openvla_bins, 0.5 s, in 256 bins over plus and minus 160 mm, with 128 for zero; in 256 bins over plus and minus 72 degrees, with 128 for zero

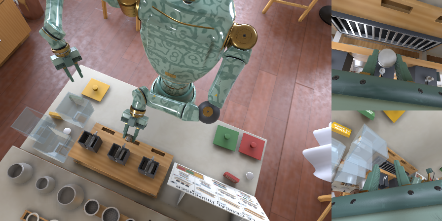R -399 -151 1026, 17 71 69, 83 -48 29, 32. L -168 123 1060, -31 89 34, 92 37 -11, 36. Base. Camera 1153, 7 -42 -90

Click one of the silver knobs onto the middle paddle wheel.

128 128 128 128 128 128 74 127 127 113 127 127 127 0 128 128 128
